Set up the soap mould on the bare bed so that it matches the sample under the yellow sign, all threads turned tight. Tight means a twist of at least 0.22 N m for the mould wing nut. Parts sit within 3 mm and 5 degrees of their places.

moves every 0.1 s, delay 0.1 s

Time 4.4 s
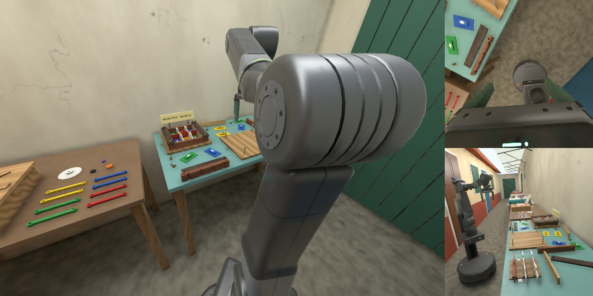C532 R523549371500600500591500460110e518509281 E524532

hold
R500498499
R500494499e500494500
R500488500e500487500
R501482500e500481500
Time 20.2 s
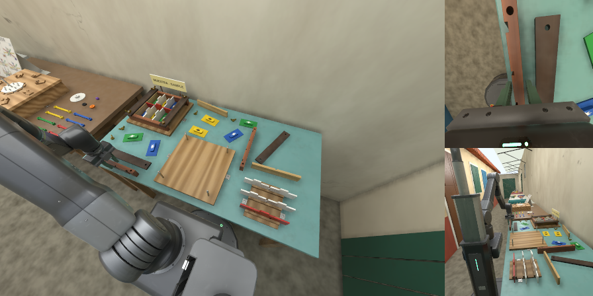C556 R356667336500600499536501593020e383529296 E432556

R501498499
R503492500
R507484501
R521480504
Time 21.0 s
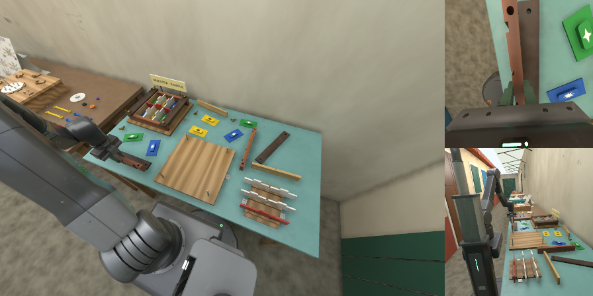C556 R371657340500600500536500593019e395521295 E432556

R558487514
R559487514
R559487514
R559487513
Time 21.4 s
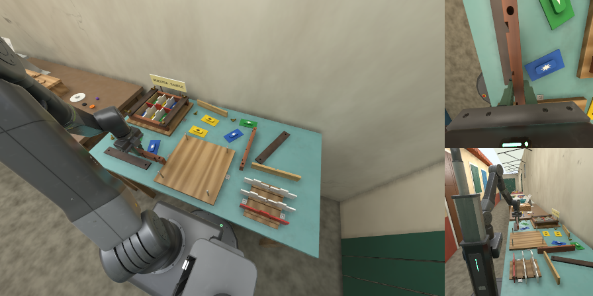C556 R396652347499600500536500593019e410515298 E432556

R559488514
R559488514
R558487514
R558487514
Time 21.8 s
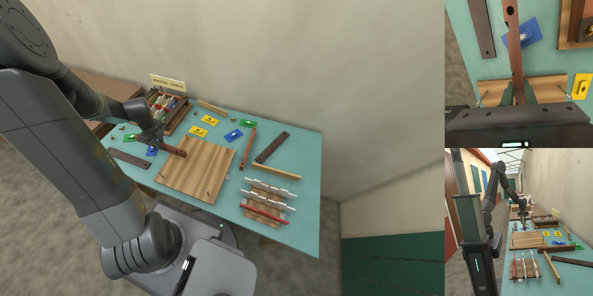C556 R422647353499600500536500593019e424512300 E432556

R559487515500501499500
R559488515
R558489515
R554491514
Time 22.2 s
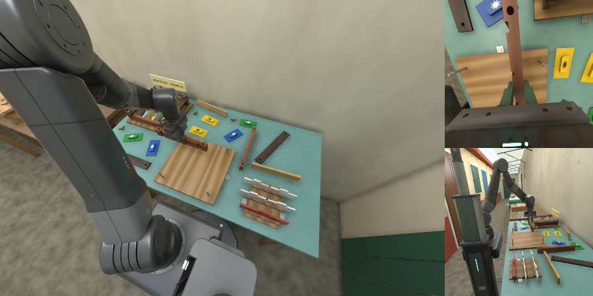C556 R448641360499600500537500593019e437512301 E432556

R549494512
R540500510
R530505507
R516509504
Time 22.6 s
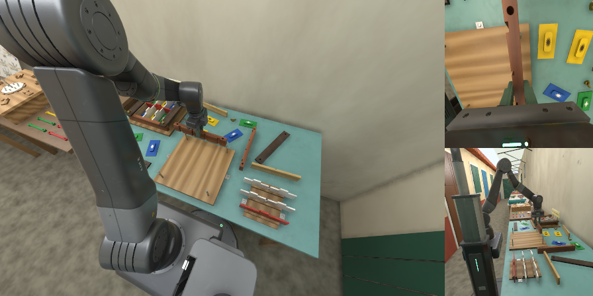C556 R469639366500600500537500593019e447514305 E432556

R504509501
R499507500
R499503500
hold
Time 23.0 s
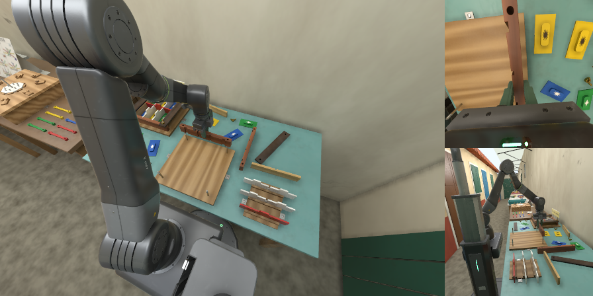C556 R473643367500600500537500593019e449516309 E432556

hold
R499499499
hold
hold
R498500499
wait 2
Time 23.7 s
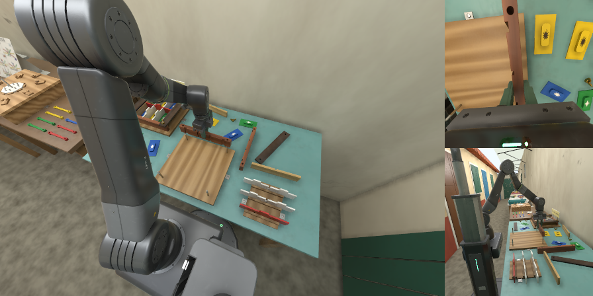C556 R473644367500600500537500593019e449516309 E432556

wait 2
R500500499500499500500
R500504499
R500507499
R499506499
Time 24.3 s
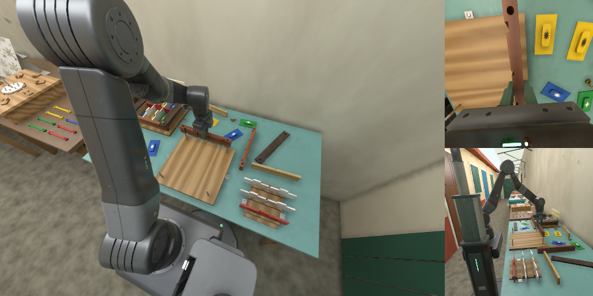C556 R473645367500600500536500593019e449517310 E432556

R499504499
hold
hold
R500499499
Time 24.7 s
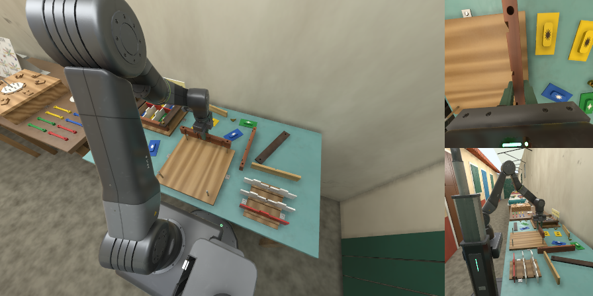C556 R473647367500600500536500593019e449518311 E432556

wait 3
R499508499
R499518499
R500521499
R500521499
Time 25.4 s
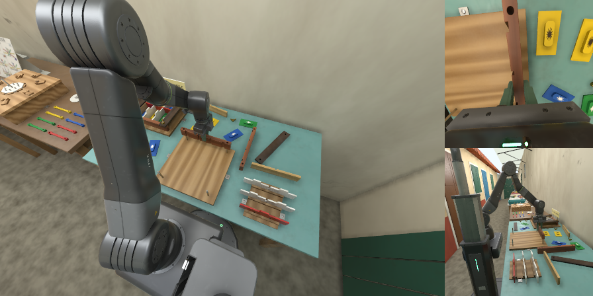C556 R473651367500600500536500593019e450520314 E432556

R500520499
R499519499
R499513499
R499507499500500500513
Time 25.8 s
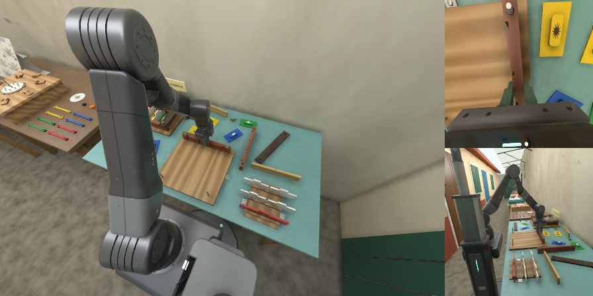C556 R473660366500600500536500593019e451525320 E432556

hold
hold
hold
hold
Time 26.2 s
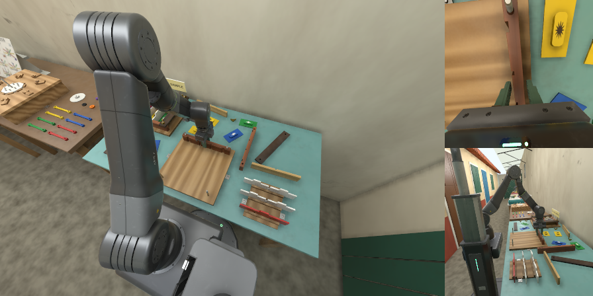C556 R473662366500600500536500593032e451526321 E432556

hold
R500491499
R501480499500501500500
R508470499500508500500
R518465499500517500500
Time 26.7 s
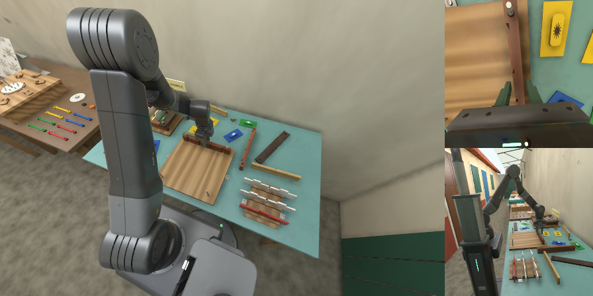C556 R473658366500600500537500593032e450523318 E432556

R536473498500528500500
R550486497500537500500
R554497497500542500500
R552502497500543499500
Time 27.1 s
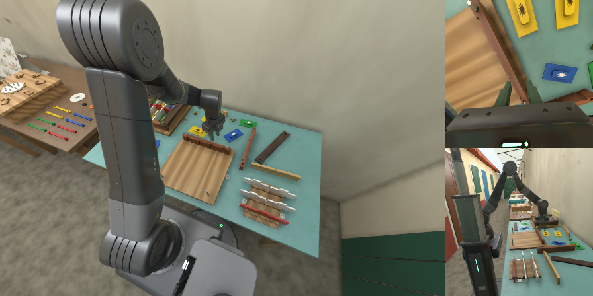C556 R488647366500600500570500571032e458520312 E432556

R550504497500543499500
R550506497500543500500
R550507497500541500500
R548509497500536499500
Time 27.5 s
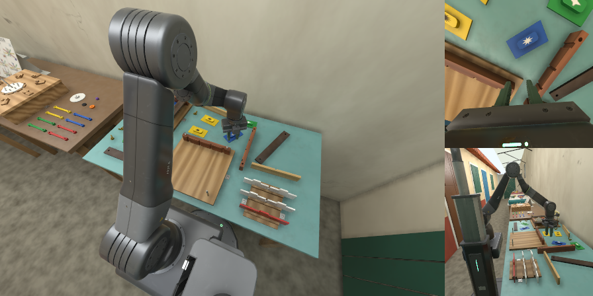C556 R511649365499600500599501512032e470524314 E432556

R540511497500528499500
R530513498500519499500
R517512499500510499500
R505510499500504500500
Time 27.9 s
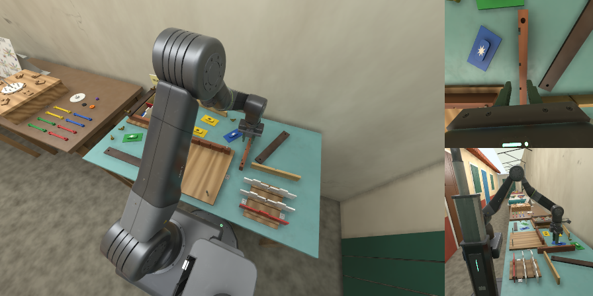C556 R529654364499600500595500469032e481531317 E432556

R500507499
R499503500
R499500500
hold
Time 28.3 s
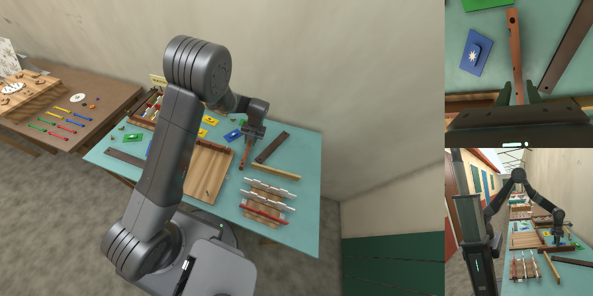C556 R531658364499600500594501465032e483534318 E432556

hold
R499505500
R498512500
R498518499
R498520499
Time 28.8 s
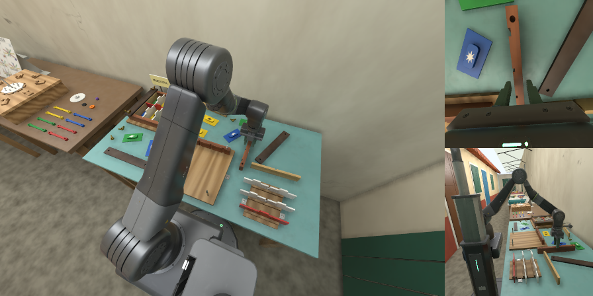C556 R531661364499600500594501465032e484535319 E432556

R499514499
R499507499500501499468
hold
R499500500500500500500
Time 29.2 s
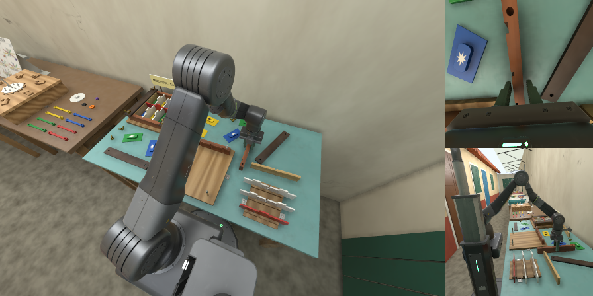C556 R531667364500600500593500464032e485539322 E432556

hold
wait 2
R499498499
R498491499500501500500
R497482498500502500500
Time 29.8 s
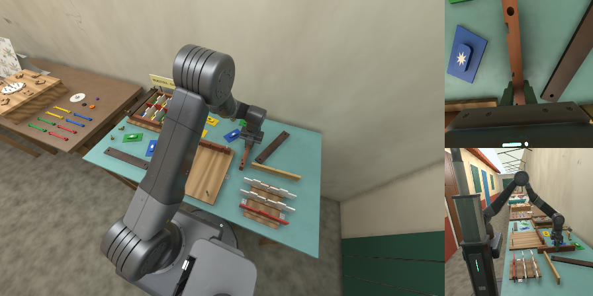C556 R531667364500600500594500465019e486539322 E432556

R491471494500506500500
R482465489500512500500
R470465481500517500500
R460471473500521500500
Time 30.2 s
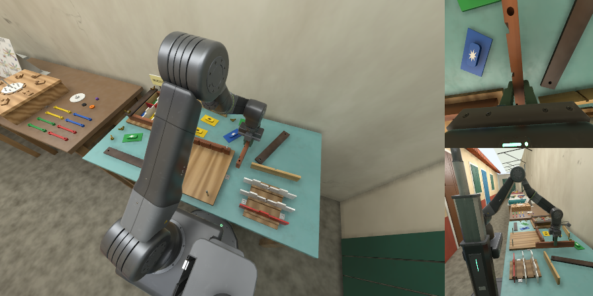C556 R527656362500600500589500455019e481530316 E432556

R454479469500524500500
R451486467500527500500
R451489466500529500500
R450491466500529501500
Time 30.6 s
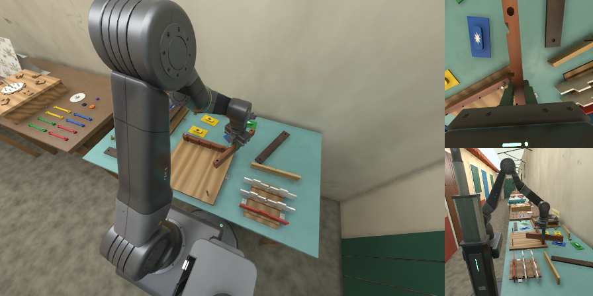C556 R508646349500600500567500426019e468517304 E432556

R450491467499530501500
R451491467499530500500
R451491466500530500500
R450491466500529501500
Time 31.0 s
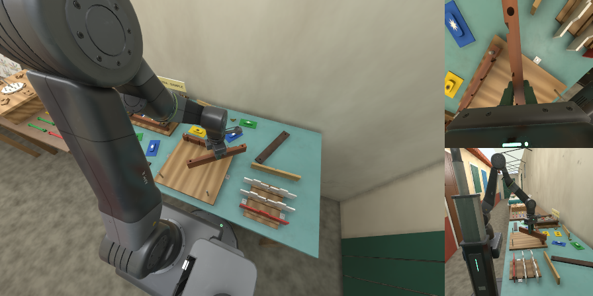C556 R487642334500600500527500404019e455508291 E432556

R450492466500527501500
R452493467500525501500
R455495469500521501500
R459498472500517501500
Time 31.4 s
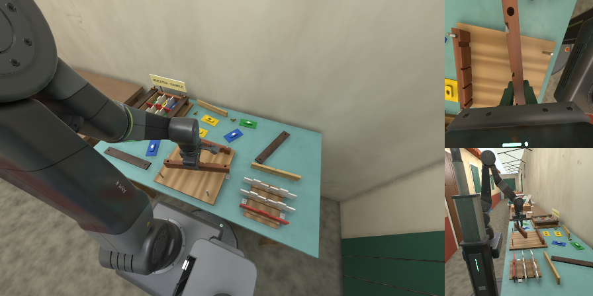C556 R466639319500600500486500401019e444502275 E432556

R468503478500512500500
R477508485500508500500
R487510493
R496509498
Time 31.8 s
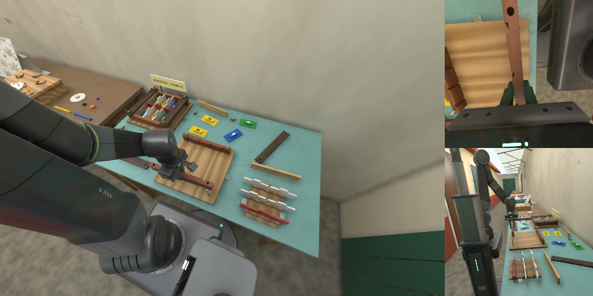C556 R451640309501600501466501406019e440500267 E432556

R499506500500500501500
R500504500
hold
hold
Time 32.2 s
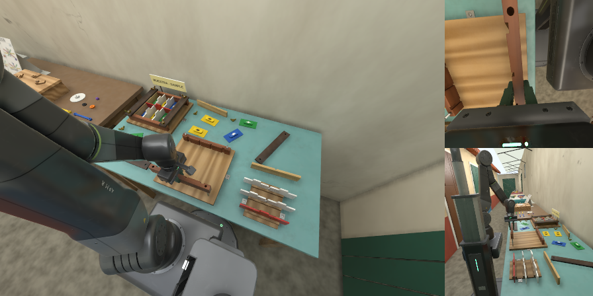C556 R450644309500600500465500406019e439501272 E432556

hold
R499501500500501500500
R499503500
R500505500500501500500
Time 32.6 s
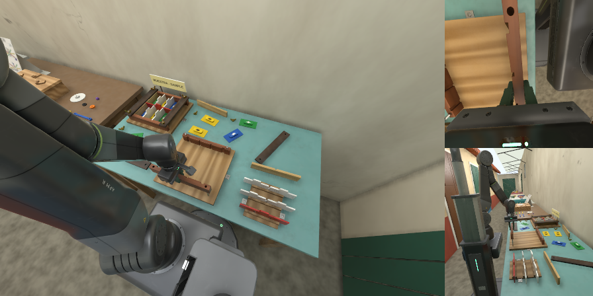C556 R450644309499600500465500406019e439501273 E432556

R500507499
R500506499
R499504500
hold
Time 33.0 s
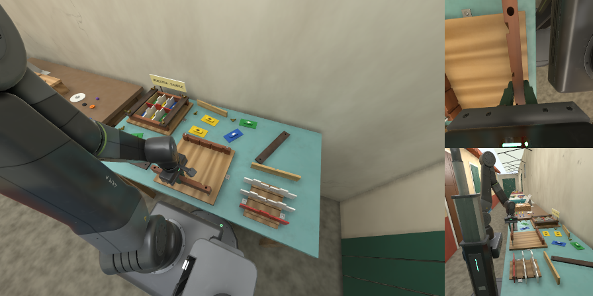C556 R451647309499600500464500407019e439502277 E432556

hold
R500499499
hold
hold
hold
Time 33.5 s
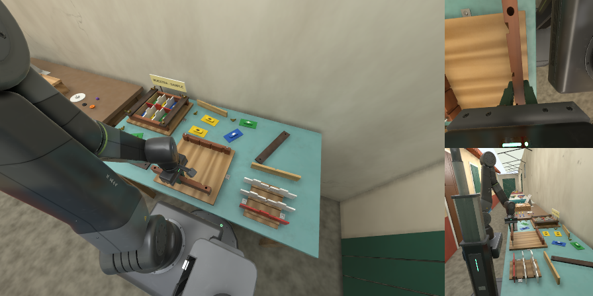C556 R451647309499600500464500407019e438502278 E432556

R499509499
R499518499
R500521500
R500521500
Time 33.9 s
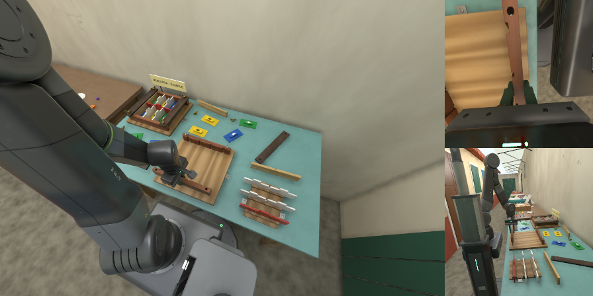C556 R450653309500600500464500407019e437504285 E432556

R499521499
R499519499
R500513499
R499507499500500500513
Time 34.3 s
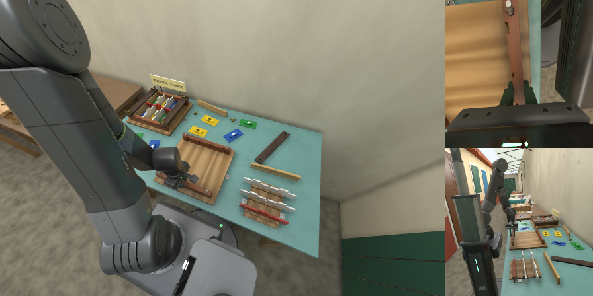C556 R450662309499600500464500407019e435511300 E432556

R499502499
hold
hold
hold
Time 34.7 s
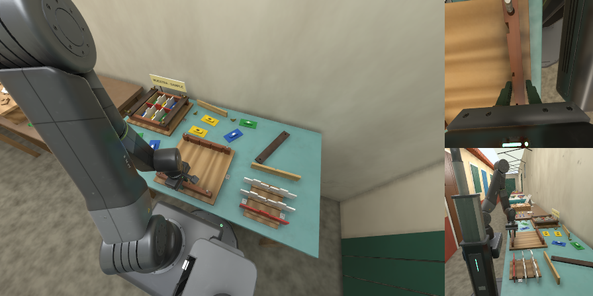C556 R450663309499600500464500407032e435513303 E432556

hold
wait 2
R500491499
R501481499
R504470499
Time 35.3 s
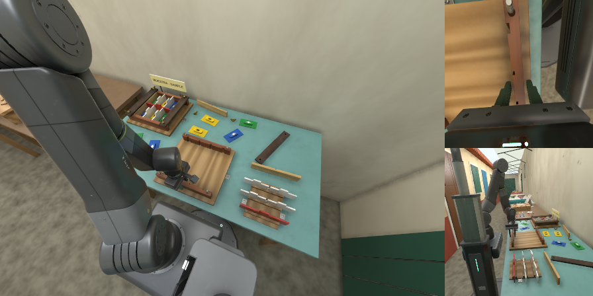C556 R451660309499600500464500407032e435512301 E432556

R511463501500500500493
R528466504
R545474508
R555486510500499499500
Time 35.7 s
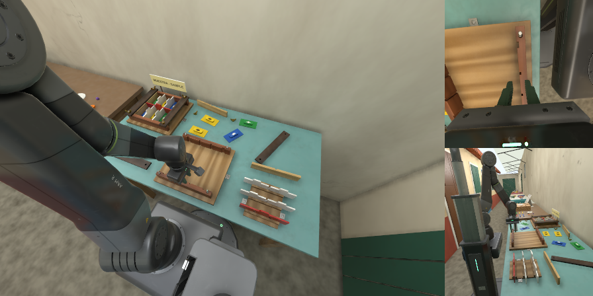C556 R459646311499600501464500407025e442503279 E432556

R559496510
R560503509499499499500
R560506509
R560507510
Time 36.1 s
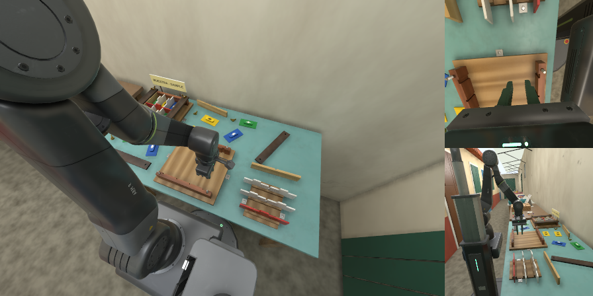C556 R485644315499600500465500406025e453504281 E432556

R559506509500499499500
R559506509
R560507509500499499500
R560507510
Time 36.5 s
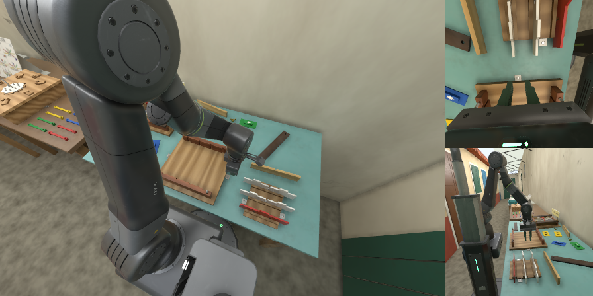C556 R511646319499600500466500406025e468509289 E432556

R559507510
R559507509500499499500
R558507509
R554508509
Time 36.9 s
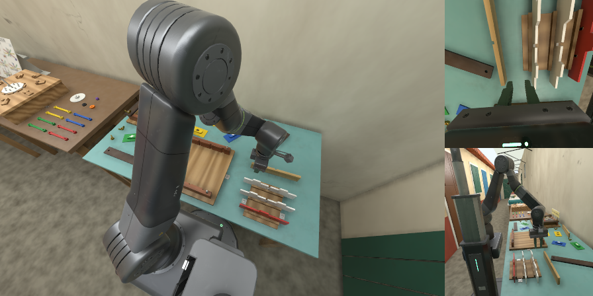C556 R537649324499600500468500405025e484518294 E432556

R548509508
R538511506500499499500
R527512504
R514511502
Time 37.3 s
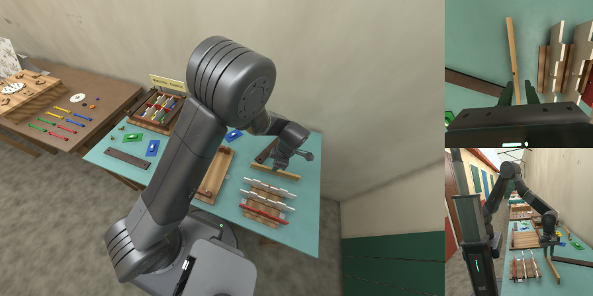C556 R557654327499600500469500405025e497528298 E432556

R504509500
R500506500
R499503500
hold
